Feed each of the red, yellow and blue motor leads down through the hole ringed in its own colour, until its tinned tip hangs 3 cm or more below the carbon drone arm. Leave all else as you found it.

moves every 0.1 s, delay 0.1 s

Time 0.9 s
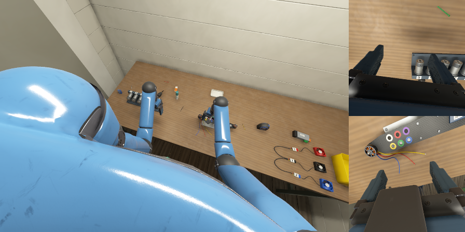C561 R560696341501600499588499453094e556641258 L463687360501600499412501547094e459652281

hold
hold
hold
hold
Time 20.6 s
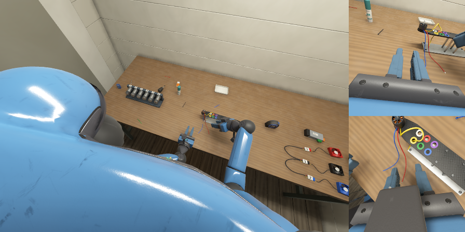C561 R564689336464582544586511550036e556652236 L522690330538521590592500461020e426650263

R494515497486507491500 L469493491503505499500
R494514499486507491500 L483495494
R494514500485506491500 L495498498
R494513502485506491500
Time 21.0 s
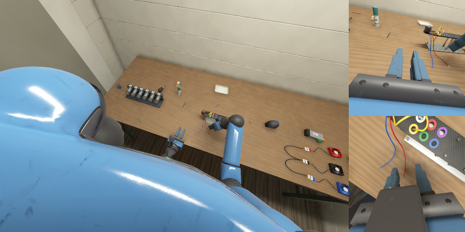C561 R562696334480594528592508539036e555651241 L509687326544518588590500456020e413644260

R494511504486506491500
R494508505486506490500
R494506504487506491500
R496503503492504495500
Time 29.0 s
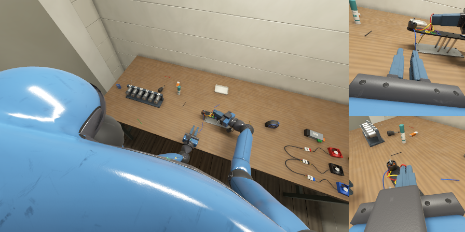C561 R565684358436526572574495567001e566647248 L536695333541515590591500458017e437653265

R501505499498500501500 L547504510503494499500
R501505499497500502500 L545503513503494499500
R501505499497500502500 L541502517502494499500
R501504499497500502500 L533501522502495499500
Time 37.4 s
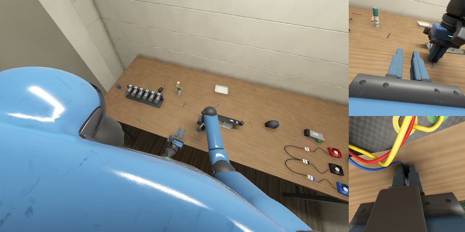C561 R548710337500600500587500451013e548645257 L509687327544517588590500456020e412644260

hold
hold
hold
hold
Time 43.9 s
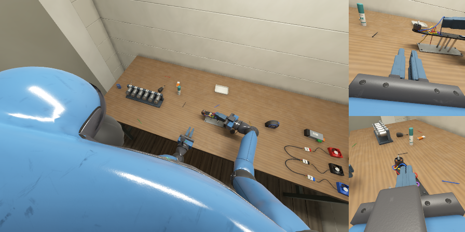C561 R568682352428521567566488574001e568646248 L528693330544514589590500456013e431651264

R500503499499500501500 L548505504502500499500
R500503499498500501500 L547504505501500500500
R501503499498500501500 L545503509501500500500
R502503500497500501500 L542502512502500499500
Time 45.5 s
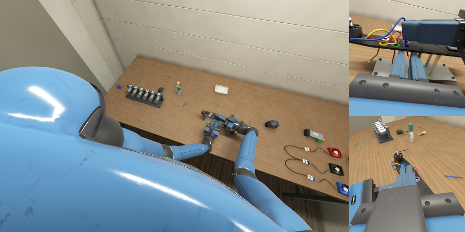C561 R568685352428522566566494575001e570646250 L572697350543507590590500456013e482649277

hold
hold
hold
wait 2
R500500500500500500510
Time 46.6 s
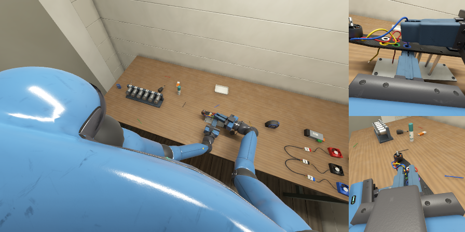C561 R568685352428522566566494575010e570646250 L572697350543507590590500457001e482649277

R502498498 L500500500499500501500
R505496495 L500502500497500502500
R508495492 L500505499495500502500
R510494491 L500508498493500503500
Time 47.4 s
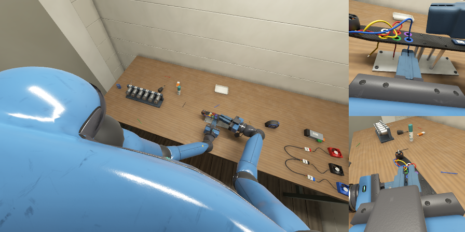C561 R575681346428522566566494575010e570647246 L571701350542523588590500457001e479650276

R506495494 L499506499493500503513
R503497498
L500500500
L500500500
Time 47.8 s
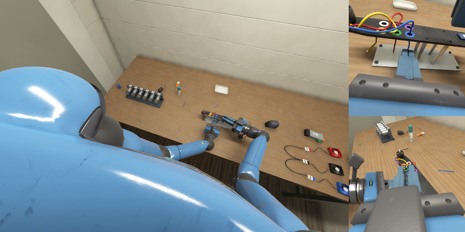C561 R578679343428522566566494575010e571647244 L571704349541534585590500457001e478650277

hold
hold
hold
hold
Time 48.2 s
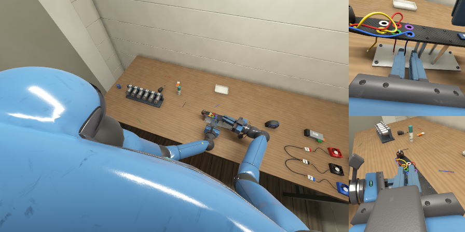C561 R577679343428522566566494575010e571647244 L571704349541534585590500457014e478650276

R503502496496504498500 L495499490
R506504491492508495500 L490499481
R504505488490510494500 L483497477502501499500
R501505487490510494500 L478494477504502498500
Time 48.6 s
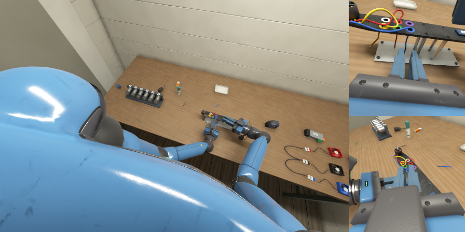C561 R579680341433529568570496571010e568649240 L569704345541534585590500457014e474651274

R500507487491510495500 L474493481504502498500
R499507489491511495500 L472491485504501498500
R499506491490510494500 L471491488504501498500
R499505493491509495500 L472490491504502498500
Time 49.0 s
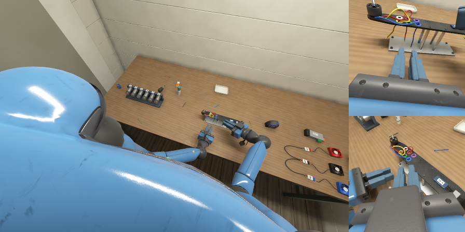C561 R579683336447545572581500559010e560652232 L558701337544528585589500454014e460654270

R499503496495506497500 L475491493504502498500
L480493495504501498500
L489496498503501499500
R501500500
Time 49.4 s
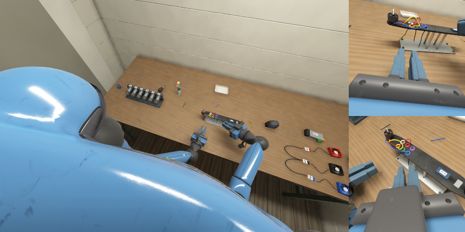C561 R579684334456553573586500551010e557653228 L547697333547522586588500452014e447654267

hold
hold
hold
hold
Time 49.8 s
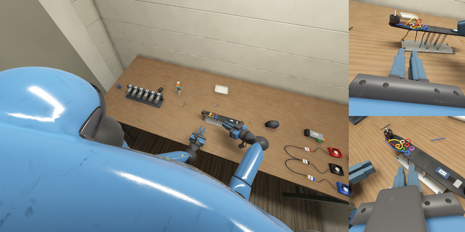C561 R579684334456553572586500552010e556653228 L546697333547521585587500451014e446654267

hold
hold
hold
hold
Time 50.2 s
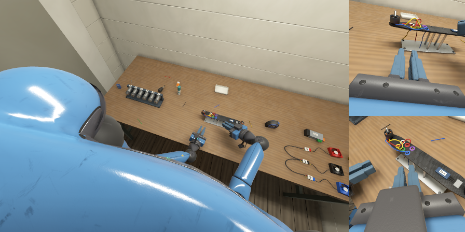C561 R579684334456553572586500552010e557653228 L546697333547521586587500452014e446654267

hold
hold
hold
hold
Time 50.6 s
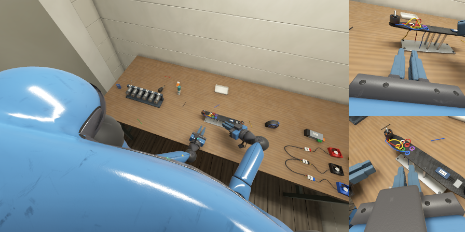C561 R579684334456553572586500552010e556653228 L546697333547521586587500452014e446654267

hold
hold
hold
hold
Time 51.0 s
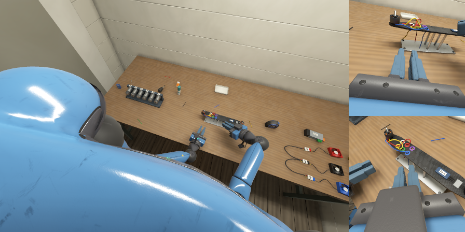C561 R579684334456553572586500552010e557653228 L546697333547521586587500452014e446654267

done
